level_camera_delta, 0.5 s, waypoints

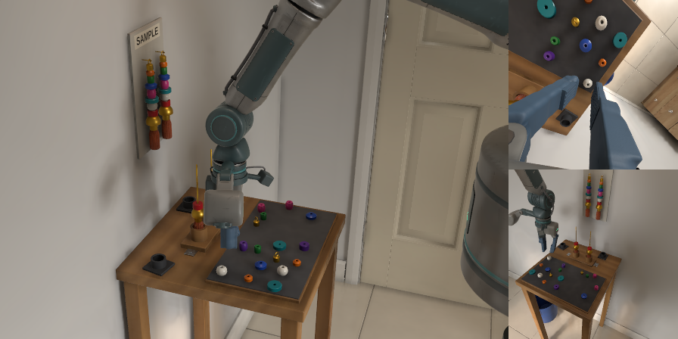R -42 716 1089, -1 100 -9, -5 -9 -100, 25. Base. Camera 1609, 0 45 89, 100 -1 0

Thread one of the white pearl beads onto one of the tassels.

R485557493499492500500 B500500500
